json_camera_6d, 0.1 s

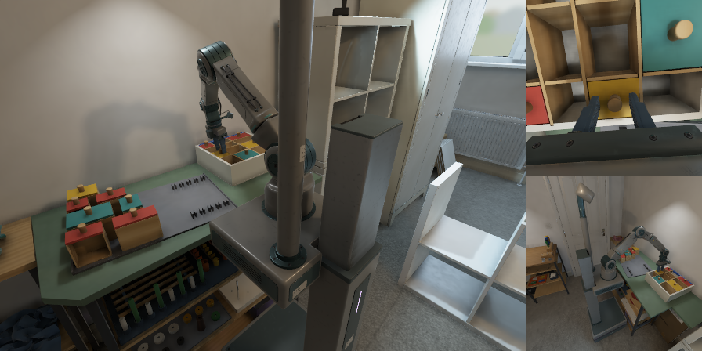R -204 -127 1270, 14 82 55, 65 34 -68, 42. Base. Camera 617, -2 -88 -48
{"arm": {"position": [-0.204, -0.127, 1.270], "rotation": [0.749, -0.451, 0.486, 0.648, 0.345, -0.679], "gripper": 0.042}, "base": [0.000, 0.000, 0.000]}

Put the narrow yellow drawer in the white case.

{"arm": {"position": [-0.212, -0.147, 1.246], "rotation": [0.749, -0.451, 0.486, 0.648, 0.344, -0.679], "gripper": 0.042}, "base": [0.000, 0.000, 0.000]}
